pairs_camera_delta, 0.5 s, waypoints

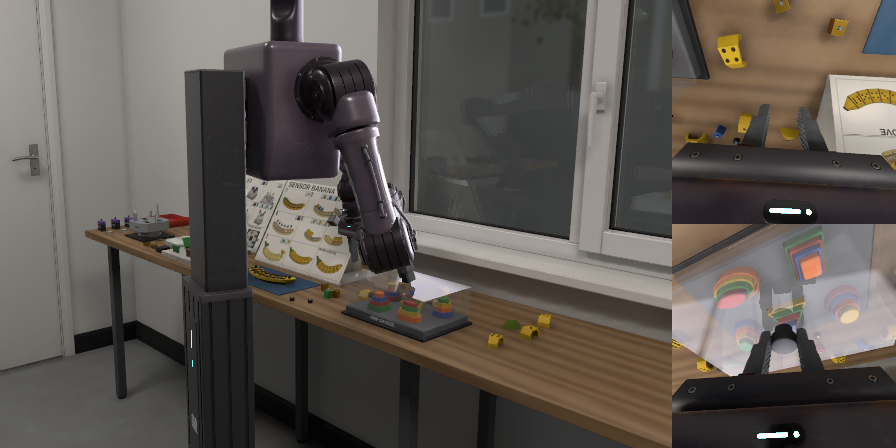R 176 126 1659, 30 90 33, -44 -18 88, 29. L 69 101 1915, 12 95 30, -65 -15 74, 33. Base. Camera 556, 1 -98 -19

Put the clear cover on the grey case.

R: position x=+0 y=+12 z=+1 rotation rx=-0.2 ry=+0.0 rz=-0.6 grip=-29 | L: position x=+0 y=+0 z=+1 | base forward=+0 left=+0 turn_left=+0.0
